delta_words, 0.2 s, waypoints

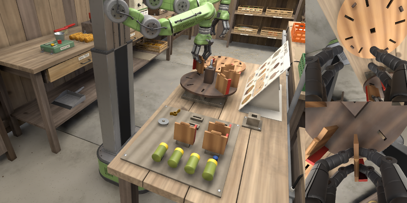R 270 453 1206, -1 100 0, -94 -1 -33, 1, tips 18 -8 145, 18 9 145, -18 8 146, -18 -9 145. L 429 388 1509, -10 99 -9, 69 0 -72, 50, tips 18 33 147, 18 -33 147, -18 -33 147, -18 33 147. Base. Camera 1414, 1 52 86, 100 -1 0

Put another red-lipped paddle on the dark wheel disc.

R down 6 tipaway 1 tipleft 1 close 1t500500500i500500500m500501501 L right 0 open 1t500500500m500500500r500500500 B500500500
